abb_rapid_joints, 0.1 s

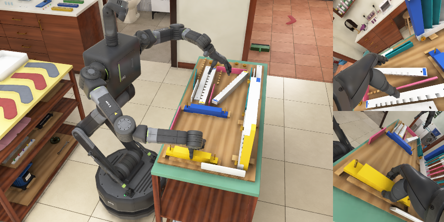R joints 70 26 -68 52 104 -84 -83, 545 -156 56, -4 -2 -100, -23 97 -1, 34, tips 16 21 125, 24 71 126, 6 70 125, -10 43 56, -22 42 51. L joints 51 75 -43 116 53 -80 58, 459 401 186, 0 -1 -100, -93 -37 0, 96, tips 15 12 123, 21 -106 124, 4 -106 125, -13 -107 122, -28 -104 102. Torso joints 300. Base. Camera 963 -1125 1171, -39 68 -63, 88 48 -3
T_ROB_R: MoveAbsJ [70.4,25.9,-67.9,51.6,104.0,-84.4,-82.8], vmax, fine, tool0;
T_ROB_R: g_MoveTo 34.4;
T_ROB_R: Set_thumb [15.5,21.1,124.5];
T_ROB_R: Set_index [23.6,70.6,125.5];
T_ROB_R: Set_middle [6.3,70.5,125.4];
T_ROB_R: Set_ring [-10.3,42.7,56.2];
T_ROB_R: Set_little [-22.0,41.6,50.7];
T_ROB_L: MoveAbsJ [50.9,75.4,-42.6,116.3,53.4,-80.1,58.1], vmax, fine, tool0;
T_ROB_L: g_MoveTo 96.0;
T_ROB_L: Set_thumb [15.0,12.0,123.1];
T_ROB_L: Set_index [21.1,-105.7,124.2];
T_ROB_L: Set_middle [4.0,-106.2,125.3];
T_ROB_L: Set_ring [-12.6,-106.9,121.5];
T_ROB_L: Set_little [-28.2,-104.4,102.2];
Set_torso [299.7];
Set_base [0.0,0.0,0.0];

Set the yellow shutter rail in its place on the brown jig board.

T_ROB_R: MoveAbsJ [70.5,25.6,-67.9,50.7,103.9,-84.5,-83.3], vmax, fine, tool0;
T_ROB_R: g_MoveTo 19.0;
T_ROB_R: Set_thumb [16.9,46.1,117.6];
T_ROB_R: Set_index [22.1,58.4,122.5];
T_ROB_R: Set_middle [5.8,58.4,121.3];
T_ROB_R: Set_ring [-10.7,42.2,56.0];
T_ROB_R: Set_little [-21.6,41.6,50.6];
